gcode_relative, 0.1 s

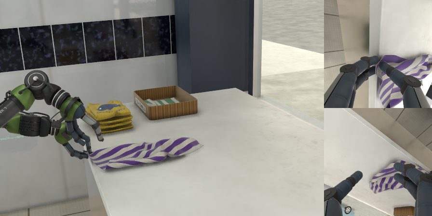R 473 -185 162, 44 -1 -90, -56 77 -29, 60, tips 0 -39 146, 12 38 146, -12 38 146. L 476 65 10, 58 -3 -81, 81 -4 58, 1, tips 0 11 147, 12 -6 148, -12 -7 148. Base. Camera 326 -1430 644, 28 91 -30, 95 -31 -5

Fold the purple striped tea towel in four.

T1 G91 G1 X0.0 Y0.0 Z0.0 A0.0 B0.0 C0.0 S60.1
T2 G91 G1 X0.0 Y-0.1 Z0.8 A0.0 B0.0 C0.0 S0.0
T2 M100 (index) 0.0 1.1 -0.6
T2 M100 (middle) 0.0 -1.0 -0.6
